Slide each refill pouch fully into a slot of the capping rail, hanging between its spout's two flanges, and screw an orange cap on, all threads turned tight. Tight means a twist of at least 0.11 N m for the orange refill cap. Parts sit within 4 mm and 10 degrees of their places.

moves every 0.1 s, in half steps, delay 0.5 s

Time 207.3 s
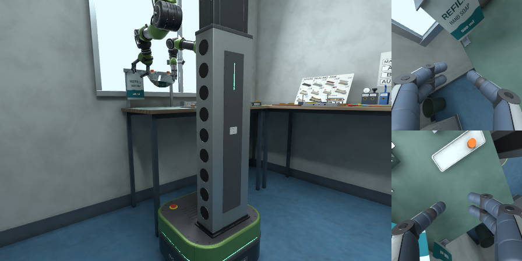C508 R465458612505599485524484404035t500473645i512525647m488525646e543412559 L410451571444567549580559511032t500525646i512476647m488476647e473409469

R577578454512460509500
R556572465512466509500
R535566478510474509500
R515556489508484506500
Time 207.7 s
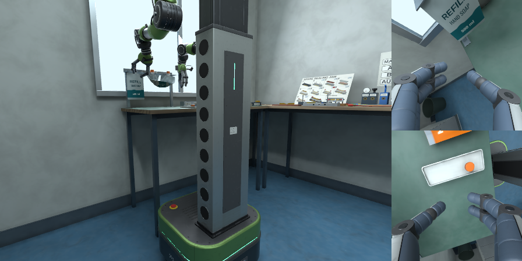C508 R481470603505599490549489414035t500473645i512525647m488525646e563410546 L410451571444567549580559511032t500525646i512476647m488476647e472409469

R504548496
R500534500
R500518500500500502500
hold
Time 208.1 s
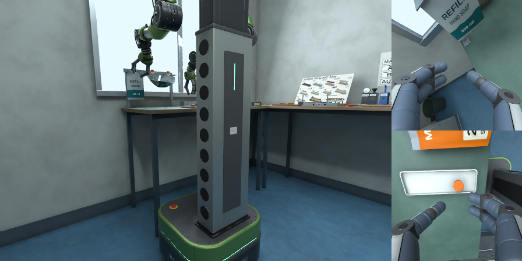C508 R494483595502600498568497427035t500473645i512525647m488525646e575406538 L410450571444567549580559511032t500525646i512476647m488476647e472409469

hold
R500502500
R500514504
R500528508
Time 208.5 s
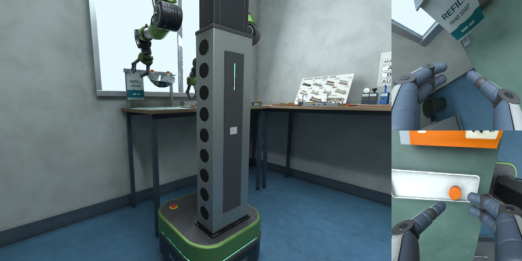C508 R495491595500600500572500430035t500473645i512525647m488525646e575406538 L410451571444567549580559511032t500525646i512476647m488476647e472409469

R500538508
R500538504
R500532502
R500524500
